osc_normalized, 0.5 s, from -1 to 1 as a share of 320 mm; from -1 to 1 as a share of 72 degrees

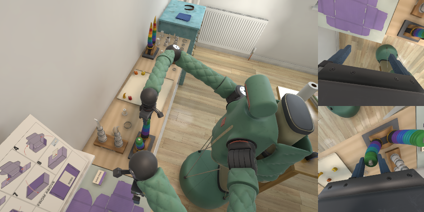R 624 136 225, 0 0 -100, 23 97 -1, 36. L 544 524 349, 0 0 -100, 0 -100 0, 110. Base. Camera 502 732 1102, 7 -63 -77, -97 -23 10

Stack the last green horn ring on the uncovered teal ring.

[-0.003, -0.001, -0.057, 0.000, 0.000, 0.000, 1.00, -0.001, -0.001, 0.001, 0.000, 0.000, 0.000, -1.00, 0.000, 0.000, 0.000]
